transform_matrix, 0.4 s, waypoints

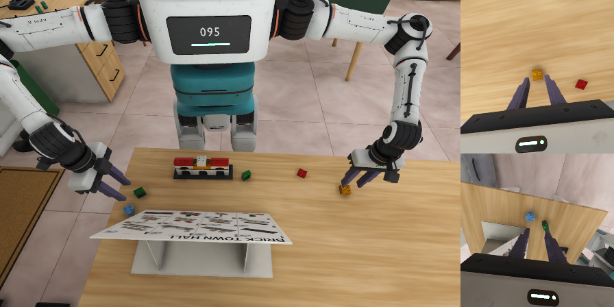R 399 -295 109, 1 20 -98, -100 7 0, 41. L 394 458 67, 0 0 -100, -13 -99 0, 41. Base. Camera 706 16 741, -56 4 -83, 6 100 1
right matrix: -0.068 -0.998 0.014 0.399 -0.978 0.070 0.195 -0.295 -0.196 -0.001 -0.981 0.109; gripper: 0.041
left matrix: 0.991 -0.134 -0.003 0.394 -0.134 -0.991 0.004 0.458 -0.004 -0.004 -1.000 0.067; gripper: 0.041
base: 0.000 0.000 0.000

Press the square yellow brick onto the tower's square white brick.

right matrix: -0.068 -0.998 0.015 0.399 -0.978 0.070 0.195 -0.295 -0.196 -0.001 -0.981 0.110
left matrix: 0.991 -0.134 -0.003 0.393 -0.134 -0.991 0.005 0.457 -0.003 -0.005 -1.000 0.040; gripper: 0.048
